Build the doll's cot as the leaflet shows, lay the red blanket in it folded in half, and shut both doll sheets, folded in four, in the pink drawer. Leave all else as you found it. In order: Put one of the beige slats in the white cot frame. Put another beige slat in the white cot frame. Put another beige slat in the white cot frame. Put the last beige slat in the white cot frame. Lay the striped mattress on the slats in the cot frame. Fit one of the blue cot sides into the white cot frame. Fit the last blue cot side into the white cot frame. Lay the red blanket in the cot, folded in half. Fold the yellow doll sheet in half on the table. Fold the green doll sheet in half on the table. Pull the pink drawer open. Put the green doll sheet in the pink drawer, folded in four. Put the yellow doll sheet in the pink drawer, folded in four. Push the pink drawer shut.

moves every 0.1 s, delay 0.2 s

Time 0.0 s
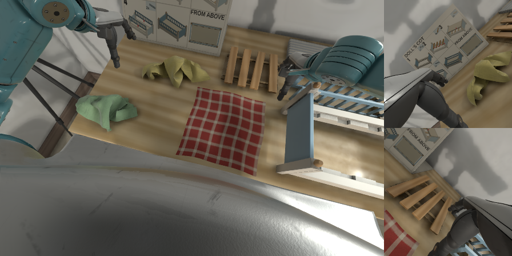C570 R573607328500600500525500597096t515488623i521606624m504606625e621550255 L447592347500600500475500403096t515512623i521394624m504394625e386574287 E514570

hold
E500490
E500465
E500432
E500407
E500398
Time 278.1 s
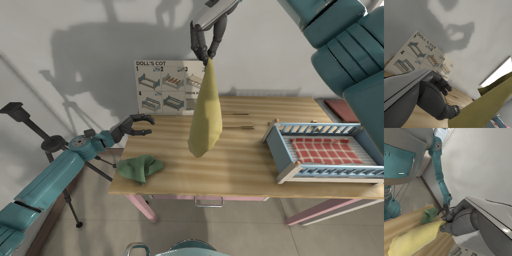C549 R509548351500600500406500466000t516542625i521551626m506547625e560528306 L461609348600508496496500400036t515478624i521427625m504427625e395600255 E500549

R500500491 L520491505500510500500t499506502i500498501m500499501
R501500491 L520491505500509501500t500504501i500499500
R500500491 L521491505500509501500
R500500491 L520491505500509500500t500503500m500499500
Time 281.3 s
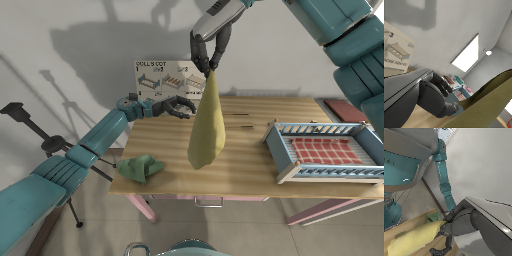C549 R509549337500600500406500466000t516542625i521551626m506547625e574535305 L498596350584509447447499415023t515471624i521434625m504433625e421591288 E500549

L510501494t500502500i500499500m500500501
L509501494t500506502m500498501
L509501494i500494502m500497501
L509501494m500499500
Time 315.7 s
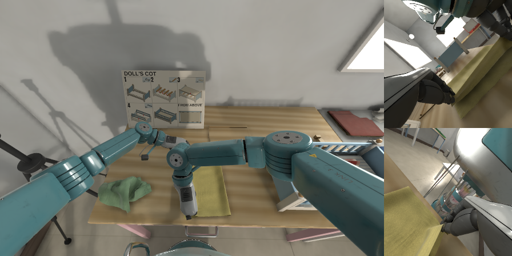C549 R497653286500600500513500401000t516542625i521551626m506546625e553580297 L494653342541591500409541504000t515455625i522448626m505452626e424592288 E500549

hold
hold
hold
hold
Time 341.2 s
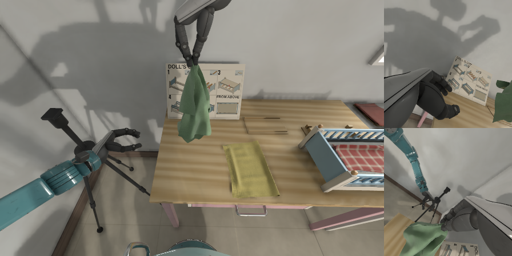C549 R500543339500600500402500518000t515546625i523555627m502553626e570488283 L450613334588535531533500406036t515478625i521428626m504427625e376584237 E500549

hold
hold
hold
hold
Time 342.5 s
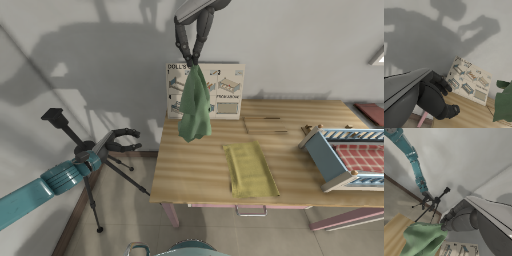C549 R500543339500600500402500518000t515546625i523555627m502553626e570488283 L450613334588535531533500406036t515478625i521428626m504427625e376584237 E500549

L522512500504503484500t500498500i500502500m501500500
L522511501504503484500t500494499i500504499m500502499
L522511501505502484500t500502500i500498500m500501500
L523512501505502484500
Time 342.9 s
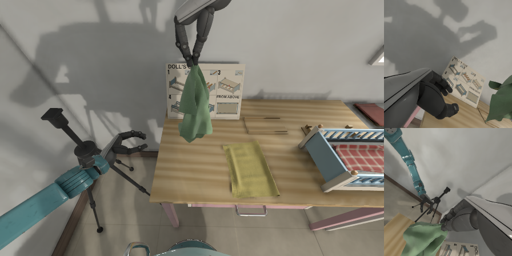C549 R500543339500600500402500518000t515546625i523555627m502553626e570488283 L455615334593522531531499405030t515475624i521431625m504428625e383593236 E500549

L523512500504503485500t500504501e535525501
L523511501504503485500e535522503
L523511501504502484500e535520506
L523512501504502484500e535517509
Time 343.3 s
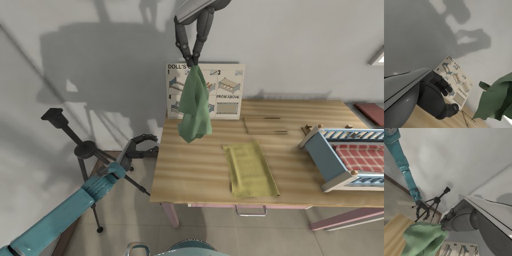C549 R500543339500600500402500518000t515546625i523555627m502553626e570488283 L464619334596498527527499404030t515475624i521430625m504429625e397605235 E500549

L523512500505503484500
L524510500505503485500
L523507501504502486500
L522504502503502488500
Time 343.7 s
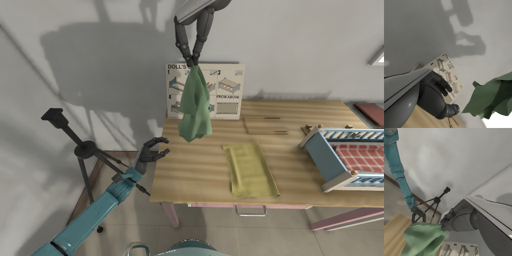C549 R500543339500600500402500518000t515546625i523555627m502553626e570488283 L475624334593471522523499403033t515477625i521430625m504429625e412613239 E500549

L519501502502501493500
L516497503
L514495503
L514494503
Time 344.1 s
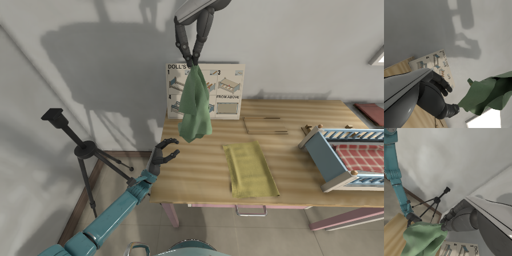C549 R500543339500600500402500518000t515546625i523555627m502553626e570488283 L483625334588455518520500402033t515477625i521430625m504429625e424615245 E500549

L515493503
L515492503
L515492503
L514493503
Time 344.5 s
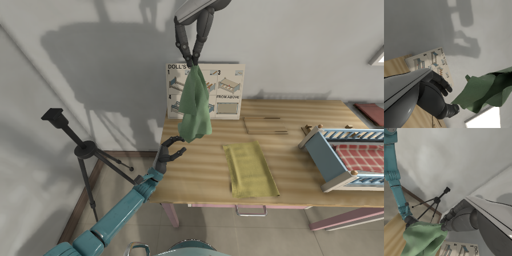C549 R500543339500600500402500518000t515546625i523555627m502553626e570488283 L490623335587455518520500402033t515477625i521430625m504429625e427616246 E500549

L508496502
hold
hold
Lt500496500i500502500m500502500
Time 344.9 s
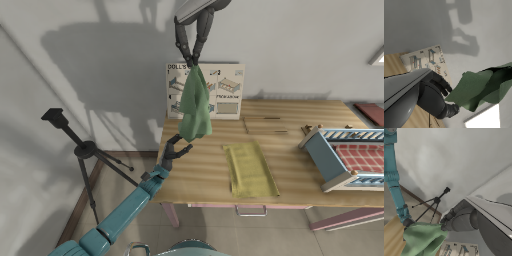C549 R500543339500600500402500518000t515546625i523555627m502553626e570488283 L496620337587455518520500402033t515477625i521430625m504429625e430616247 E500549

Lt500494500i500504500m500505500
Lt500494500
Lt500495500i500504500m500505500
Lt500495500i500504500m500505500
Lt500496500i500504500m500505500
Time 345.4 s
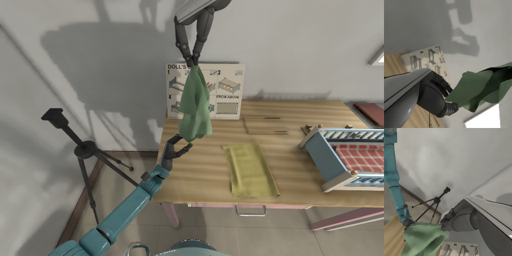C549 R500543339500600500402500518000t515546625i523555627m502553626e570488283 L496620336587455518520500402024t515472625i521433625m504433625e430616247 E500549

Lt500495500i500504500m500505500
Lt500495500i500504500m500505500
Lt500495500i500504500m500505500
Lt499495500i500504500m500505500
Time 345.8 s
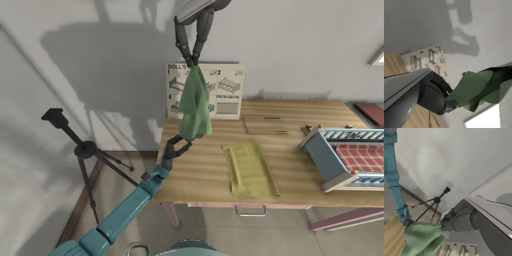C549 R500543339500600500402500518000t515546625i523555627m502553626e570488283 L496620336587455518520500402014t516467625i521438625m504439625e430616247 E500549

Lt499495500i500504500m500505500
Lt500495500i500504500m500505500
Lt500495500i500504500m500505500
Lt500494500i500505500m500505500
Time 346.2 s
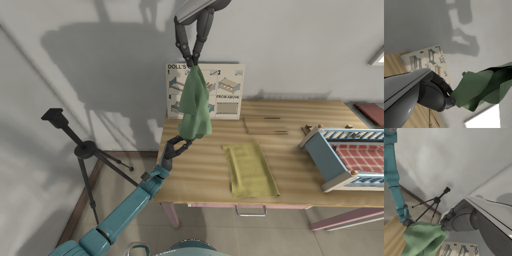C549 R500543339500600500402500518000t515546625i523555627m502553626e570488283 L496620336587455518520500402003t515461625i521442625m504445625e430616247 E500549

Li500505500m500505500
Lt500494499i500506499m500505499
Lt500497499i500507499
Lt500493498i500504499m501503499
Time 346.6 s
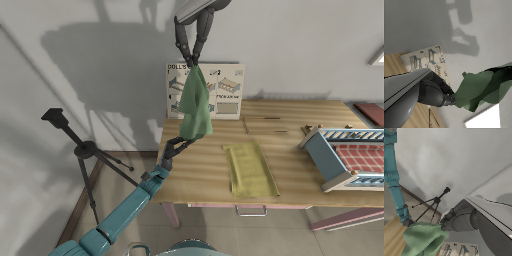C549 R500543339500600500402500518000t515546625i523555627m502553626e570488283 L496620336587455518520500402000t515459626i521446626m504449626e430616247 E500549

Lt502479493i499511495m501507496
Lt503466486i498519491m501511494
Lt505457478i497525486m501514491
Li497526487
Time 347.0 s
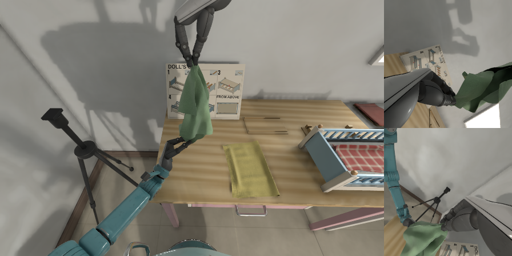C549 R500543339500600500402500518000t515546625i523555627m502553626e570488283 L496620336587455518520500402000t515459626i522448626m504450626e430616247 E500549

Lm503511493
Lt505461479
hold
hold
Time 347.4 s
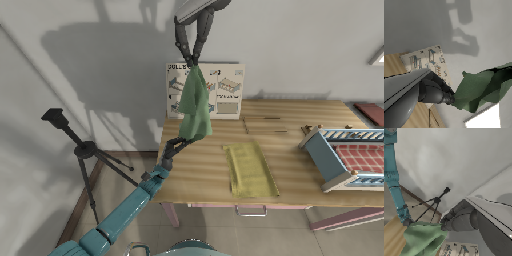C549 R500543339500600500402500518000t515546625i523555627m502553626e570488283 L496620336587455518520500402000t515455625i522446626m504454624e430616247 E500549

hold
hold
hold
hold
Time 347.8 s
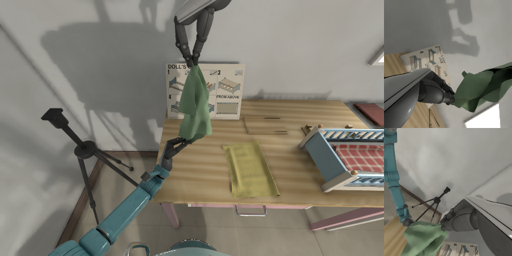C549 R500543339500600500402500518000t515546625i523555627m502553626e570488283 L496620336587455518520500402000t515454625i522447626m504454624e430616247 E500549

R502500500500501501500 L499498500499500501500
R511505501499505505500 L493491501498501507500
R521510501498509509500e536509498 L486484501497501514500
R526512500497512512500e544512496 L483480501497501517500
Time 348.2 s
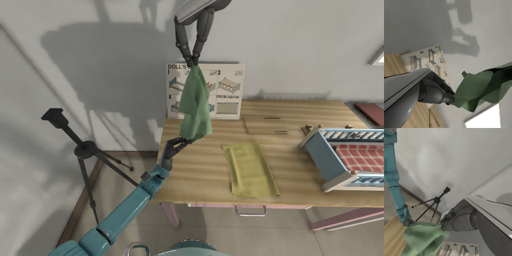C549 R501543339500600500402500519000t515545625i523555627m502553626e571488283 L495619336588455518520500402000t515454625i522447626m504454624e430616246 E500549

R527512500497512512500 L484479501497500518500
R526512500497512512500 L484479501497500518500
R525513500498512512500 L483479501497501518500
R525514500497512512500 L483478502496501518500
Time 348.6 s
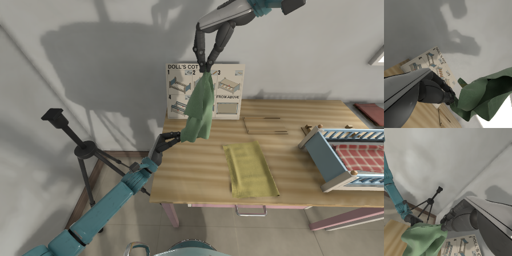C549 R508547339486599498406488532000t515545625i523555627m502552626e586492281 L490614337595473518519500402000t515454625i522446626m504454624e413613244 E500549

R524515500497512512500 L484479502496501518500
R522516500496512511500 L484479502497501517500
R520516500496511511500 L484479502497501518500
R518516500495510512500 L486478502497501518500t505463480
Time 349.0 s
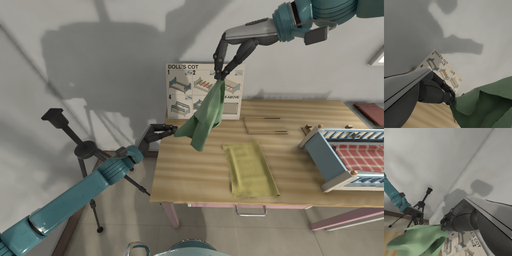C549 R519553339466594498418472550000t515545625i523555627m502552626e602499277 L483605338598504518518500402000t515454625i522446626m504455624e394601250 E500549

R516516500494510512500 L488477502497501518500
R514517500492510512500 L489477502497501518500
R512517500492510512500 L490476501497501518500
R511518500492509512500 L492474501497502518500m501508495e489452520
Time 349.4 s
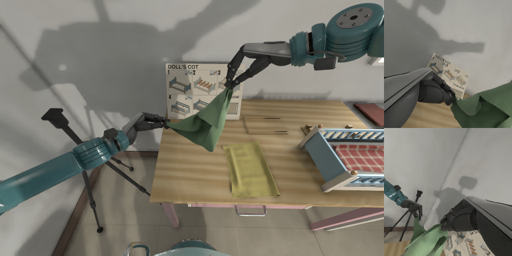C549 R526559339452588499431464562000t515545625i523554627m502552626e613509273 L477598338595526517517501401000t516453625i522446627m504455623e380581261 E500549

R510518500492509512500 L495472501497503518500
R510520500492509512500 L497470502498503518500
R509519500492510512500 L500469501498503518500
R507519500493510512500 L501468501498503518500
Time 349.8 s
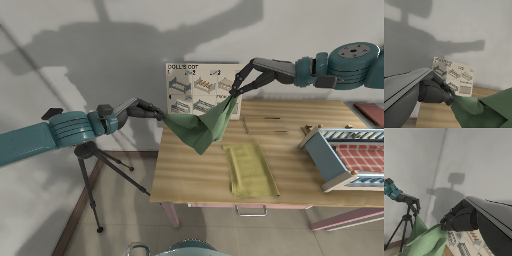C549 R531567339436576497449461577000t515545625i523555627m502552626e620521271 L473587339584554513515501401000t516452624i522446627m505456623e375562269 E500549

R505520500492509512500 L503468501498504518500
R504520500492509512500 L504469501498504518500
R503520500492509512500 L505469500498503518500e517471524
R502520500491508512500 L506470500498503518500e521467524
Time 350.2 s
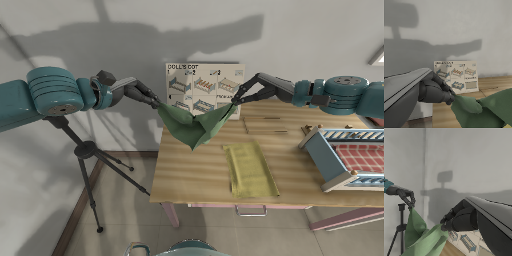C549 R533574339423564498468463587000t515545625i523554627m502552626e625535268 L472575339567574508510501400000t516452624i522446627m505456623e378550277 E500549

R501519500490507512500 L509471500498503518500
R498520500490506513500 L512472501498503518500
R497520500490506513500 L514473500499502518500
R496520499490507512500 L517473500499502518500
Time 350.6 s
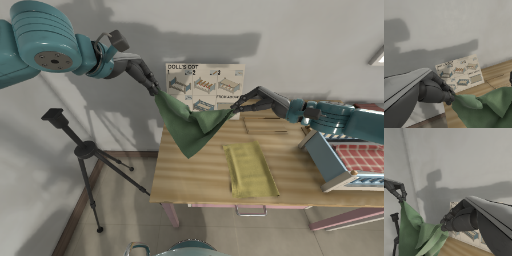C549 R534582339413549500484471594000t514545625i523554627m502552626e626549265 L474563339546589503505501400000t516452624i522446627m505456623e386537287 E500549

R495520499490507512500 L519473500500502518500
R494521499490507513500 L522475500500502519500
R494520500490507513500 L523476500500501519500i496527486
R494520499490506512500 L523476500500501518500
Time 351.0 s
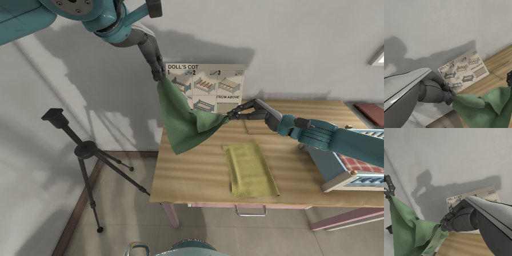C549 R532590339406533503497483599000t514545625i523554627m502552626e625563262 L480552339521598501502500400000t516452624i522446627m505456623e401524296 E500549

R494519499491506511500 L521477500500502517500
R496512499494504507500 L513486500500501511500
R498504500498502503500
hold
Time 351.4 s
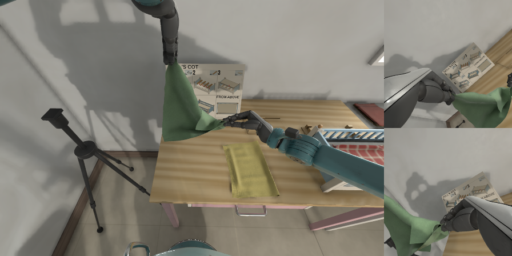C549 R529597338402516508508498600000t514545625i523554627m502552626e620578257 L488542339495600500499500400000t516452624i523446627m505456623e420512300 E500549

hold
R500500500
L501500500
hold
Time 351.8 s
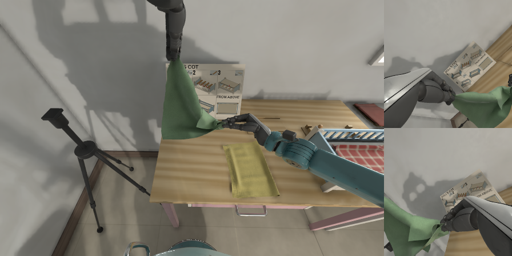C549 R529598338401514509510500600000t514545625i523553627m502553626e619580256 L489540339491600500499500400000t516452624i523446627m505456623e423510299 E500549

R500500500 L501500501
hold
hold
hold
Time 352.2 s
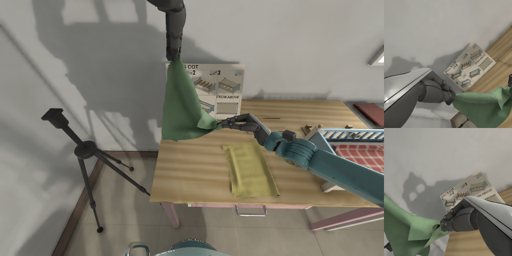C549 R529598339401514509509500600000t514545625i523553627m502553626e619580256 L489540339491600500499500400000t516452624i523446627m505456623e423510300 E500549

hold
hold
hold
hold
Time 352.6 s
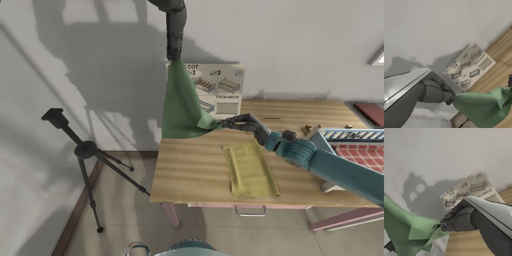C549 R529598338401514509509500600000t514545625i523553627m502552626e619580256 L489540339491600500499500400000t516452624i523446627m505456623e423511300 E500549

hold
hold
hold
hold
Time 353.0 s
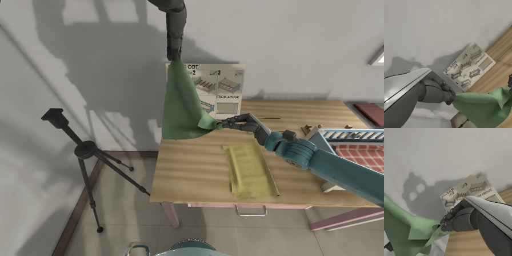C549 R529598339401514509509500600000t514545625i523553627m502552626e619580256 L489540339491600500499500400000t516452624i523446627m505456623e423511300 E500549

hold
hold
hold
hold
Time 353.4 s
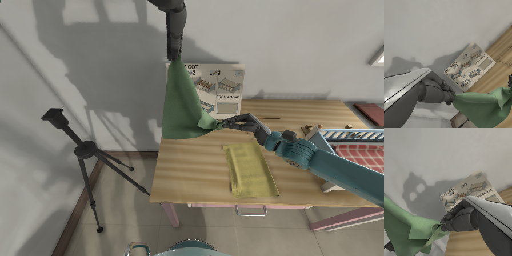C549 R529598339401514509509500600000t514545625i523553627m502553626e619580256 L489540339491600500499500400000t516452624i523446627m505456623e423511300 E500549

hold
hold
hold
Rt504523490i497484493m502494496
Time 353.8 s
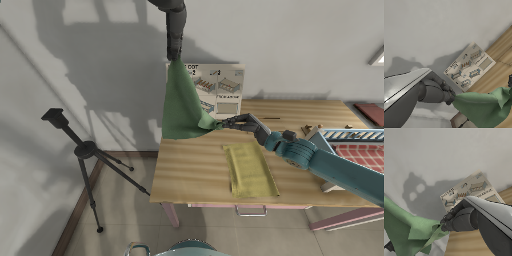C549 R529598338401514509509500600000t514545625i523553627m502553626e619580256 L489540339491600500499500400000t516452624i523446627m505456623e423511300 E500549

Rt502500498i498503499m501507498
Rt502484499i498516499m501512498
Rt501480500i497518499m501517500
Rt501474499i498518498m501515500
Rt500485500i499508500m501509501
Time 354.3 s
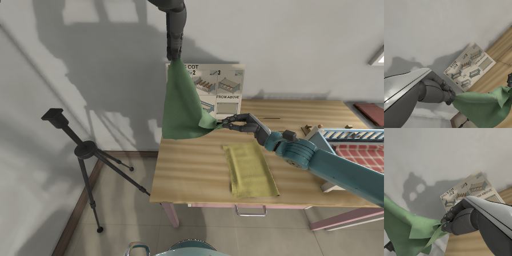C549 R529598338401514509509500600000t514543624i522558626m503558625e619580256 L489540339491600500499500400000t516452624i523446627m505456623e423511300 E500549

Rt500493500i500502500
Rt500499500
Rt500501500
hold
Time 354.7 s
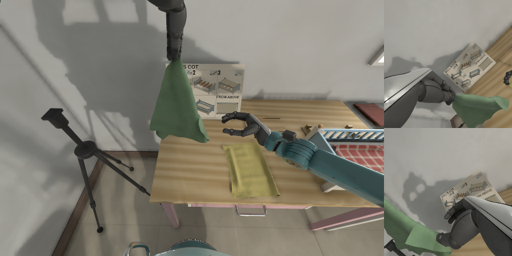C549 R529598339401514509510500600038t515520624i521574625m504573625e619580256 L489540339491600500499500400000t516452624i523446627m505456623e423511300 E500549

hold
hold
hold
hold
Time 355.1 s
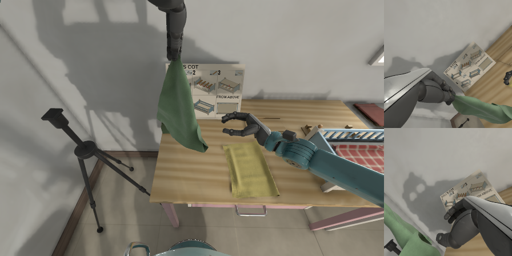C549 R529598338401514509510500600037t516521624i521573625m504573626e619580256 L489540339491600500499500400000t516452624i523446627m505456623e423511300 E500549

R506503499
R512505498
R515506497
R514505497
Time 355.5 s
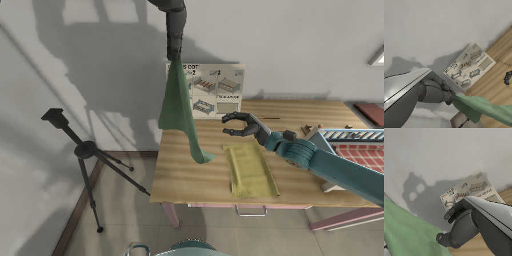C549 R529599338401514509509500600037t516521624i521573625m504573626e620580256 L489540339491600500499500400000t516452624i523446627m505456623e423511300 E500549

R509504498
hold
hold
hold
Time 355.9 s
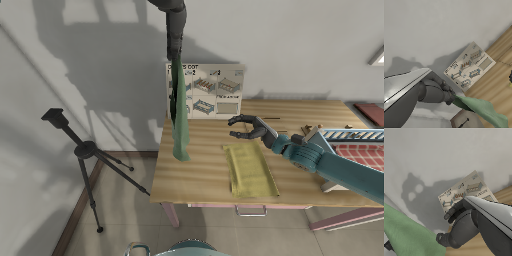C549 R535601337401514510510500600037t516521624i521573625m504573626e622577254 L489540339491600500499500400000t516452624i523446627m505456623e423511300 E500549

hold
hold
hold
hold
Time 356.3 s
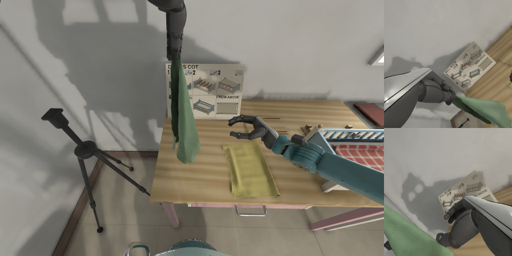C549 R535601337401514509510500600037t516521624i521573625m504573626e622577254 L489540339491600500499500400000t516452624i523446627m505456623e423511300 E500549

hold
hold
hold
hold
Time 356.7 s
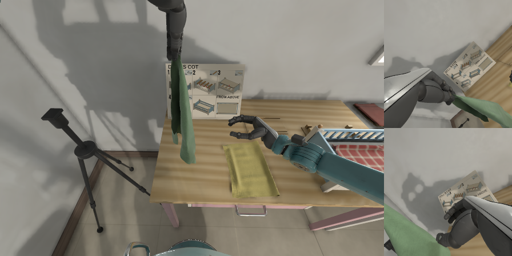C549 R535601337401514509510500600037t516521624i521573625m504573626e622577254 L489540339491600500499500400000t516452624i523446627m505456623e423511300 E500549

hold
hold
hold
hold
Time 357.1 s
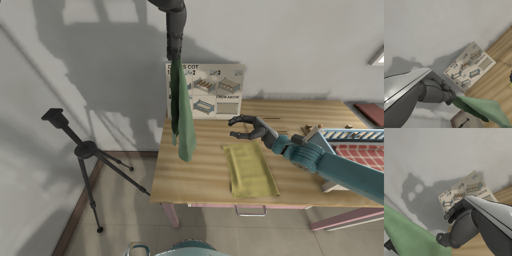C549 R535601337401514509510500600037t516521624i521573625m504573626e622577254 L489540339491600500499500400000t516452624i523446627m505456623e423511300 E500549

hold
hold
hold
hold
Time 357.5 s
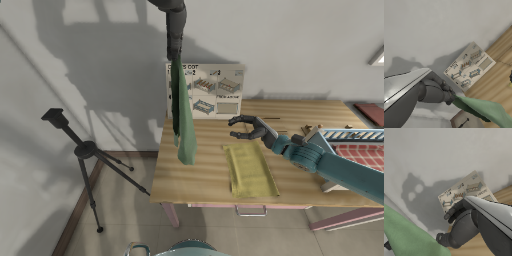C549 R535601337401514509510500600037t516521624i521573625m504573626e622577254 L489540339491600500499500400000t516452624i523446627m505456623e423511300 E500549

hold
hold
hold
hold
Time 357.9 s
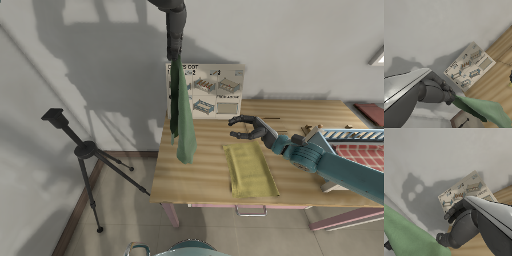C549 R535601337401514509510500600037t516521624i521573625m504573626e622577254 L489540339491600500499500400000t516452624i523446627m505456623e423511300 E500549

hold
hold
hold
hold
